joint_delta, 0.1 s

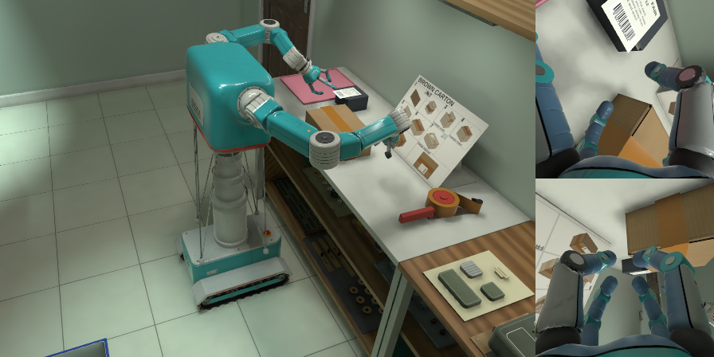R joints 32 90 -24 93 -53 70 81, 467 -423 167, 27 61 -74, -36 78 51, 28, tips 0 -21 123, 20 0 123, 0 21 123, -21 0 123. L joints 84 42 -73 123 42 -86 -68, 488 62 143, 70 -15 -69, 71 26 66, 50, tips 0 36 124, 96 0 109, 0 -28 123, -96 0 108. Torso joints 372. Base. Camera -514 -1600 1112, 32 72 -61, 92 -39 2

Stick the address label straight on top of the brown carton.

R564434487509495555459501t500500500i501500500m500501500r499500501 L519482415520375431492486t500491500i500500501m500506499r501500500 B500500500
